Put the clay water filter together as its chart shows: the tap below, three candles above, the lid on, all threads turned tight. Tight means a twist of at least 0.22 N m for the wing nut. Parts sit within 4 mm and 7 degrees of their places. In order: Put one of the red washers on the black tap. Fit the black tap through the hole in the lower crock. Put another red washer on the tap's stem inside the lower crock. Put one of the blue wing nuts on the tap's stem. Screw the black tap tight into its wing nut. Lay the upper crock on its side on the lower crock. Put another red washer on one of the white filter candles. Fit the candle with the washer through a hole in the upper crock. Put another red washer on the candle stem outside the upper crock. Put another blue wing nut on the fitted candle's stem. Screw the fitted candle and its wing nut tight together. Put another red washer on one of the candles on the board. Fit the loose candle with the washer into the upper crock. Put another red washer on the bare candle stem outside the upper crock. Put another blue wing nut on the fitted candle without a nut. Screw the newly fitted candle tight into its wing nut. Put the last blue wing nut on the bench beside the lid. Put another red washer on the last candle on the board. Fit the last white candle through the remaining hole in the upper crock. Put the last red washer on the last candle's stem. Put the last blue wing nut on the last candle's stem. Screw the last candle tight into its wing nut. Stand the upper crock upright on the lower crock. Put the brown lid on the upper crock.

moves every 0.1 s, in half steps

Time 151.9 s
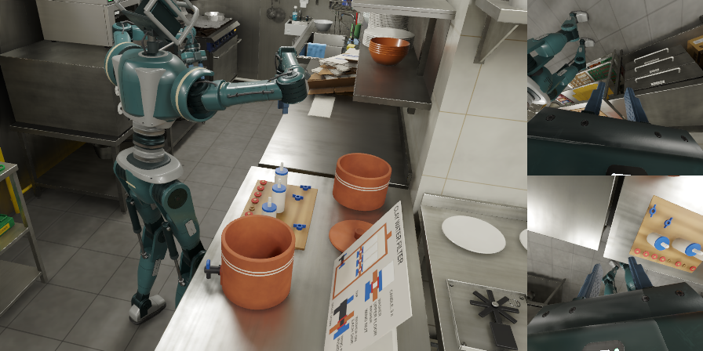C531 R525660647500600500529500404046e525611572 L430667754522592469580501560035e347615744

hold
B502499501
hold
B503499500
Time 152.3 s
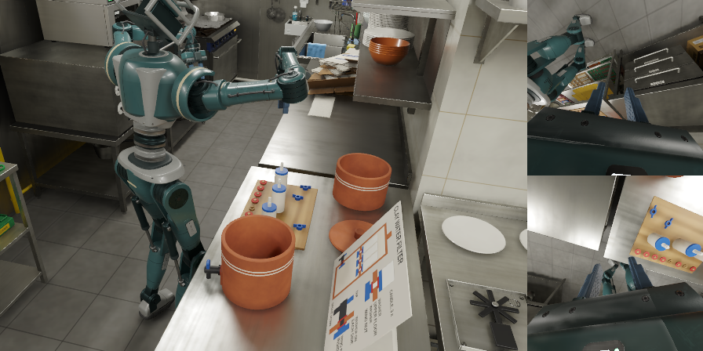C531 R525660648500600500529500404046e526611573 L430667755522592469580501560035e347615744

B503499501
B504498501
B504498501
B505498501
